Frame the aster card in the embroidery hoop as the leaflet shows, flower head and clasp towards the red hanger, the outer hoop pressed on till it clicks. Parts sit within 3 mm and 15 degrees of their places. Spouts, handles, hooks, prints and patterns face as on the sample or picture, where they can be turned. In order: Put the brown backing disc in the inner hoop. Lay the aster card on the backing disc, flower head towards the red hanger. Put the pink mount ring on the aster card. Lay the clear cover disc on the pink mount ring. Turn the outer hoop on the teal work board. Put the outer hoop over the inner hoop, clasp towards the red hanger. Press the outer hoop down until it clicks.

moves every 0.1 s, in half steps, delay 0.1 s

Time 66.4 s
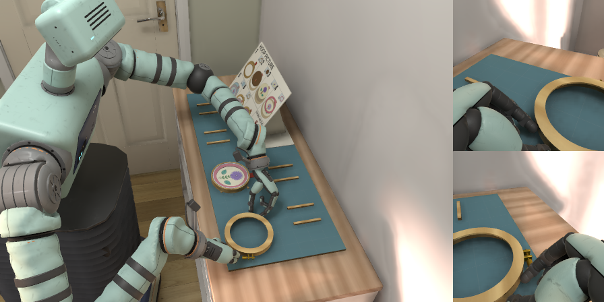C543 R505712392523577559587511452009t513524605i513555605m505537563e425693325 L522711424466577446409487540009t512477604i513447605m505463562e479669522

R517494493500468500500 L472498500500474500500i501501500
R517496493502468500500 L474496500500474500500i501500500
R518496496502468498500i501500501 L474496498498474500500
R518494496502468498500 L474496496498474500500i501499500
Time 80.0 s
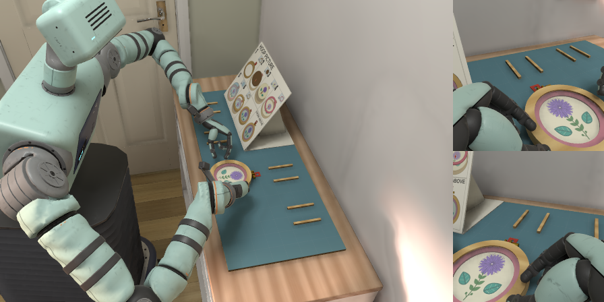C543 R505708440475571566596511524009t513524605i512555605m505537563e459683340 L497708475497571430401489493010t513476604i512443606m505463562e436660567

R501512488 L497512510
R500516496 L498518502
R498516502 L498516498
R496510506 L499510494
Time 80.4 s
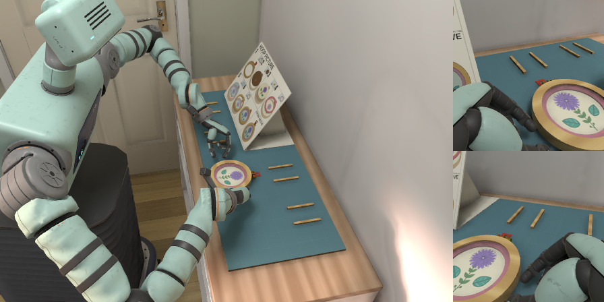C543 R506711438475571566596512524009t513524605i513555605m505537563e457684339 L496711477497571429401488493009t512476604i513445605m505463562e434662567

R495504508 L501504490
R495500508 L501498490
R498498506
R498496504i500501500 L499496494
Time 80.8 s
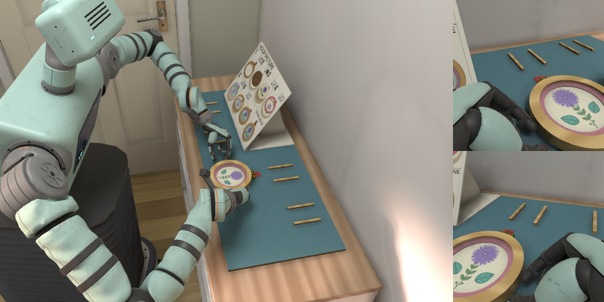C543 R506712440475571566596512524009t513524605i513554605m505537563e457685340 L497712476497571430401488493009t512476604i513445605m505463562e435664566

R496494504 Li500499501
R496492504 L499492494
R496490504 L498488496
R496488504 L498486496i500498501
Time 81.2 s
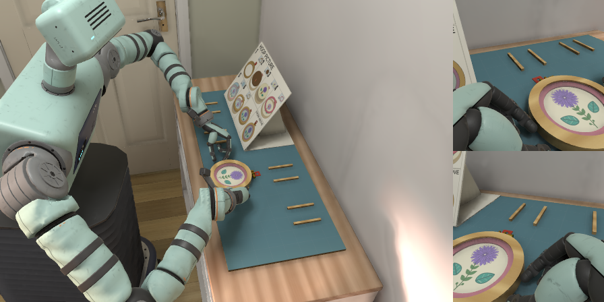C543 R506712440475571566596512523010t513524605i512556605m505537563e458685340 L497712476497571430401488492009t512477604i513446605m505463562e435663566

R496490504 Li500497500
Ri501499500
hold
hold
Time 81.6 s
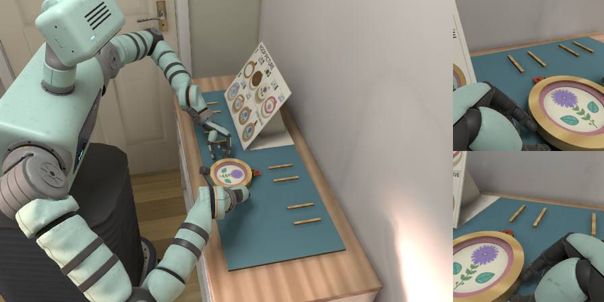C543 R506711440475571566597512523010t513524605i512556605m505537563e458684340 L497711476497571430401488492009t512477604i513445605m505463562e435663566

Ri501499500
hold
hold
Ri501499500 Li500498501
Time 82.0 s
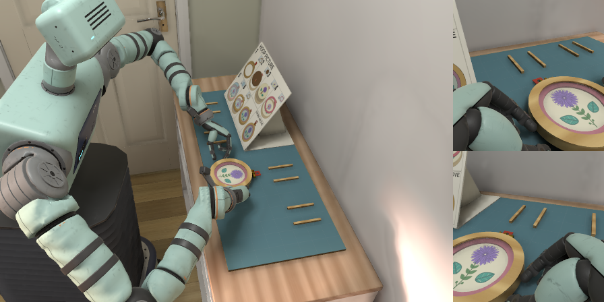C543 R506711440475571566597512523009t513524605i512556605m505537563e458684340 L497711476497571430401488492009t512477604i513445605m505463562e435663566

hold
R496498506i501498500 L499500494
R496502506 L499504494
R496504506 L499504494
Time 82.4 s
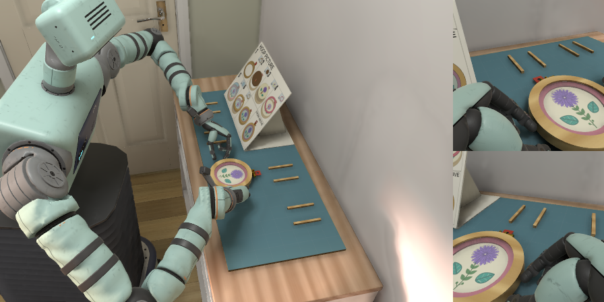C543 R506711440475571566597512523009t513524605i513555605m505537563e458685340 L497711476497571430401488492009t512477604i512445605m505463562e435664566

R496504504i501499500 L499502494i501497501
L498500496
R496498500i501500500 L496498500
R498498496 L496498504
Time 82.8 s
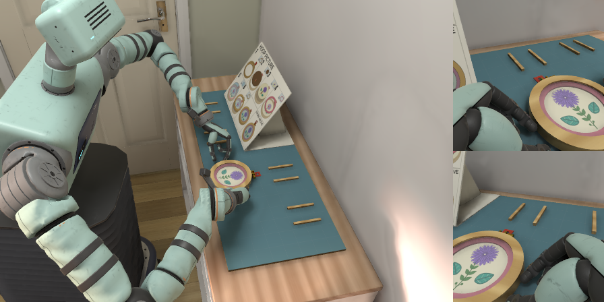C543 R506712439475571566596512524009t513524605i513554605m505537563e457685340 L497712476497571430401488492009t512477604i513445606m505463562e435664566

R501498490 L495498508i500498500
Ri500501500 L495496508i499500499
R498496496i499501500 Li499502499
hold
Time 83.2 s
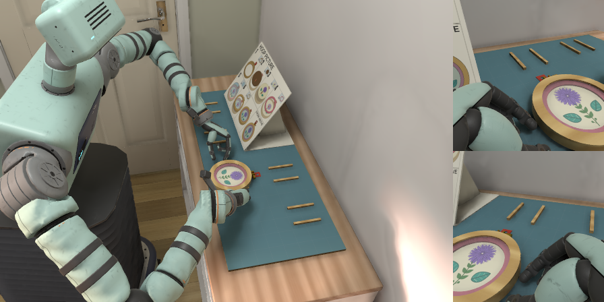C543 R506712438475571566596512524009t513524605i514555605m505537563e457685339 L496712477497571430401488493010t512476604i513443606m505463562e434663567

hold
R498492496t500498500i500502500 L498490502t500502500i500498500
R499482492t500492500i500508500 L498482506t500508500i500493500
R499470488t500487500i500513500 L493470509t500513500i500487500
